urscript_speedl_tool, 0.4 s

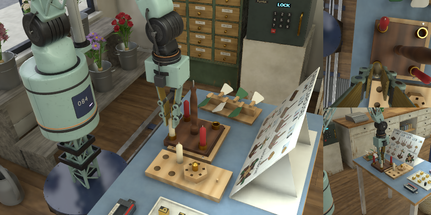R -20 712 923, 0 100 0, 87 0 -49, 19. Camera 1666, -4 58 81, 100 7 0

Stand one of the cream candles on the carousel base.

speedl(in_tool([0.000, 0.000, 0.004, 0.00, 0.00, 0.00]), a=5)
rq_move(240)
